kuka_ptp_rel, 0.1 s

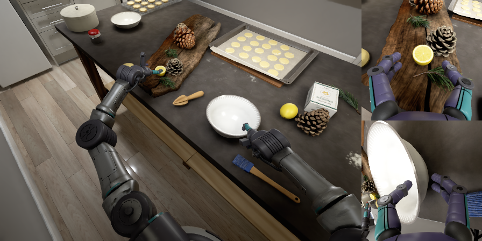R joints 122 -6 66 72 106 40 20, 412 140 61, 48 46 -74, -31 -70 -64, 26, tips 0 -19 96, 8 19 97, -8 19 97. L joints 94 86 103 67 80 41 -86, 394 581 95, 83 35 -44, 39 -92 0, 55, tips 0 34 96, 8 -33 97, -8 -33 97. Torso joints 204. Camera 33 54 556, 43 44 -79, 71 -70 0

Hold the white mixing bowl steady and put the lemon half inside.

R: GRIP(21.4)
R: SET_thumb({thumb_x 0.0, thumb_y 2.6, thumb_z 0.0})
R: SET_index({index_x 0.0, index_y -3.0, index_z 0.7})
R: SET_middle({middle_x 0.0, middle_y -3.0, middle_z 0.7})
L: PTP_REL {A1 -0.38, A2 -0.57, A3 -0.33, A4 -0.79, A5 0.27, A6 -0.74, A7 -0.17}
L: GRIP(56.0)
